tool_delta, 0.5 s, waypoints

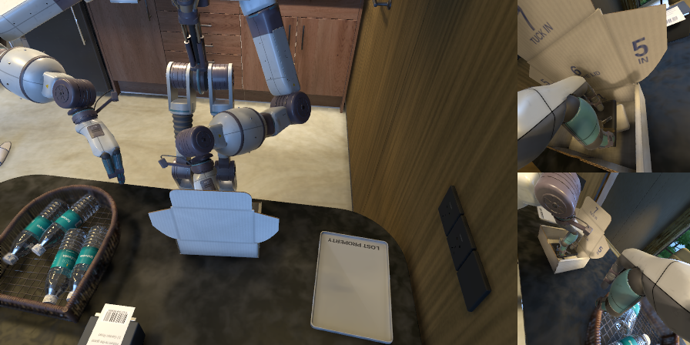R -410 733 744, 9 99 -15, 52 -17 -83, 11, tips 21 36 153, 23 80 155, 8 54 93. L -143 853 659, 0 100 0, -46 0 89, 35, tips 21 -20 153, 21 -98 154, 8 -54 93. Base. Camera 910, 0 70 72, 100 0 0

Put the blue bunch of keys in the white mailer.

R500501501500500500501t500500500i500501500m500500500 L499500503499500499477t501485498i502514499m500500494 B500500500
